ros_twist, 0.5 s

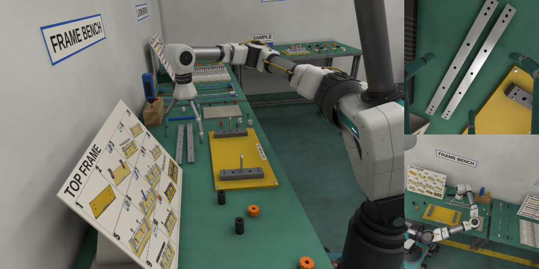R 609 -281 33, 0 -1 -100, -99 -13 0, 162, tips 0 -88 200, 76 44 200, -75 43 200. Base. Camera 444 651 510, 11 -88 -46, -99 -9 -7

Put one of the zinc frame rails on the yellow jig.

twist: {linear: {x: 0.000, y: 0.000, z: 0.000}, angular: {x: 0.00, y: 0.00, z: 0.00}}
gripper: {position: 0.121}
thumb: {thumb_x: 0.000, thumb_y: 0.040, thumb_z: 0.000}
index: {index_x: -0.031, index_y: -0.019, index_z: 0.000}
middle: {middle_x: 0.032, middle_y: -0.019, middle_z: 0.000}
cmd_vel: {linear: {x: 0.000, y: 0.000}, angular: {z: 0.000}}
